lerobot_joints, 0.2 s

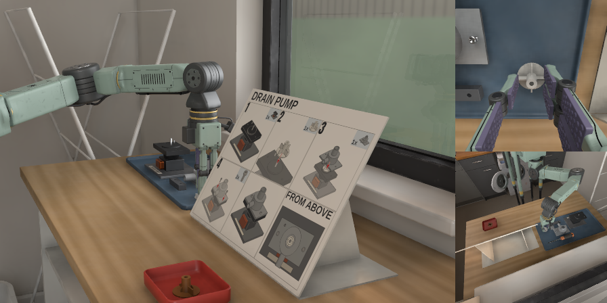R joints -26 99 84 97 80 94 -60, 701 -210 38, 0 0 -100, -21 -98 0, 33. Torso joints 619. Base. Camera -21 -1272 403, 58 78 -22, 80 -60 0
{"j1.pos": -25.6, "j2.pos": 99.4, "j3.pos": 84.3, "j4.pos": 97.4, "j5.pos": 79.9, "j6.pos": 94.4, "j7.pos": -60.2, "grip.pos": 27, "t1.pos": 619.2, "forward.pos": 0.0, "left.pos": 0.0, "turn_left.pos": 0.0}

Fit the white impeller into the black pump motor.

{"j1.pos": -25.6, "j2.pos": 99.5, "j3.pos": 84.3, "j4.pos": 97.4, "j5.pos": 79.9, "j6.pos": 94.4, "j7.pos": -60.2, "grip.pos": 0, "t1.pos": 619.2, "forward.pos": -0.1, "left.pos": 0.0, "turn_left.pos": 0.0}
